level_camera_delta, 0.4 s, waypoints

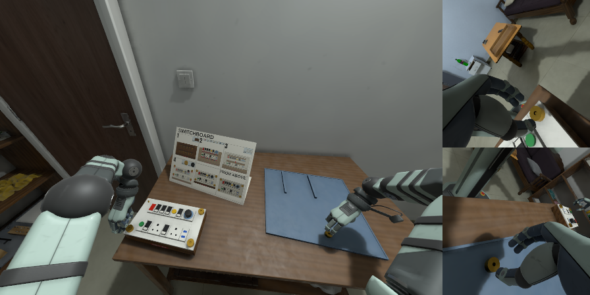R 423 566 268, -1 100 -1, -93 -1 -36, 35, tips 13 16 105, 20 63 106, 5 63 105, -8 34 55. L -347 533 275, 0 100 1, 24 -1 97, 31, tips 13 -17 104, 19 -61 106, 5 -61 105, -8 -34 55. Base. Camera 1413, 0 59 81, 100 0 0

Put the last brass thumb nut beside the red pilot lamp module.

R499547503501500500499t500500500i500500500m500500500r500500500 L500500500500500500499t500500500i500499500m500500500r500500500 B500500500
